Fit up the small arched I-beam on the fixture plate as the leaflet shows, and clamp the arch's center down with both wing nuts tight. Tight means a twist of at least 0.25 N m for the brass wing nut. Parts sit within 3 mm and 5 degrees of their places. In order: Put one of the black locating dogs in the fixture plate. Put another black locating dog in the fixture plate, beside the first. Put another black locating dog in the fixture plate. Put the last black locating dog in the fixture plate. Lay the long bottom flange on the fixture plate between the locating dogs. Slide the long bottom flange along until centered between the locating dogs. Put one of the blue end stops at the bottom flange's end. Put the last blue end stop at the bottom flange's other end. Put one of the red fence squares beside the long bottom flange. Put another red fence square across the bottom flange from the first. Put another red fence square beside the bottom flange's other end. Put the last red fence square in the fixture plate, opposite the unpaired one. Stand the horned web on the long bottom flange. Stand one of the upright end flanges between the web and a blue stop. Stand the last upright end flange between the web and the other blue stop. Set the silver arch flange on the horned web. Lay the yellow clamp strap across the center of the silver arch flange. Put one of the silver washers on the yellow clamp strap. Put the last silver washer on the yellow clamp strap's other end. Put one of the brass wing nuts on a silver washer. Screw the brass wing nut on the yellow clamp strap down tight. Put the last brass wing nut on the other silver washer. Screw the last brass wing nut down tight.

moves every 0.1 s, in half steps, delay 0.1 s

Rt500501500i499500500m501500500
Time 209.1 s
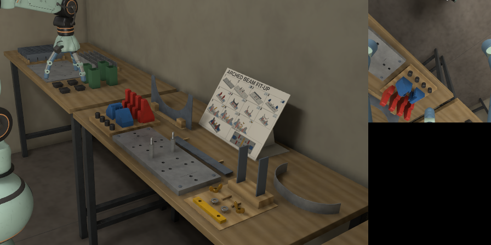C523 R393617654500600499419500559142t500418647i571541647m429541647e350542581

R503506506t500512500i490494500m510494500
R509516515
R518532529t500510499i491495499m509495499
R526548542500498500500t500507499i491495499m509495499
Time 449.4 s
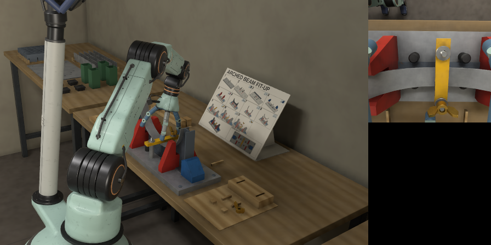C523 R482666638477596483489515598142t500418646i571541646m425544644e474578570

R463500507m506495503
R465500519m508496504
R472502527m509497503
R484502535m508498503
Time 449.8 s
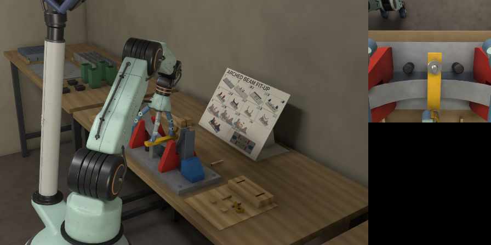C523 R475666639478596483489515598142t500418646i571541646m424538646e471577570

R499500539m506500502
R511500539m503503501
R524502530m500505499
R532502521m498507498
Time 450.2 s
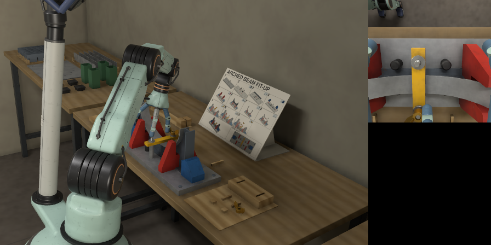C523 R474666646477596483489515598142t500418646i571541646m433534649e471584575

R538502509m496508497
R538502497m494507497
R533502482m493505497
R530500472m493503497
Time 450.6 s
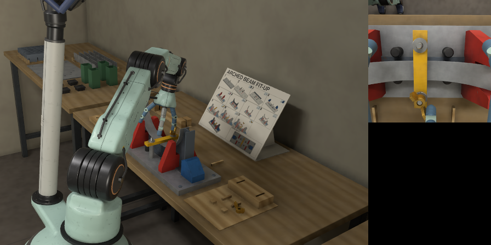C523 R481667649477596483489515598142t500418646i571541646m434542648e474588577

R516498465m493502497
R505498460
R489500463m496499499
R478500469m499496500
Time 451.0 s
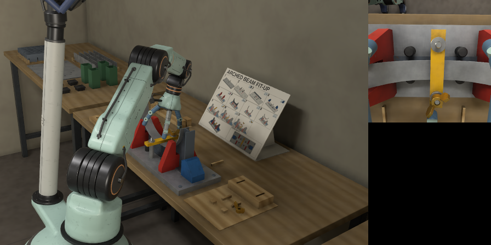C523 R485667642477596483488515598142t500418646i571541646m428547645e476582572

R467500477m501495501
R463500488m503493502
R462500503m504492504
R462500515m507492504
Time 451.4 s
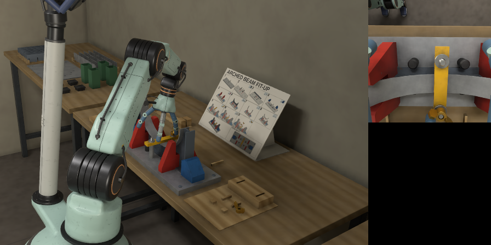C523 R479667637477596483489515598142t500418646i571541646m423545643e473576569

R470500526m509494505
R480500534m509496504
R495500540m507498503
R509502539m504501502
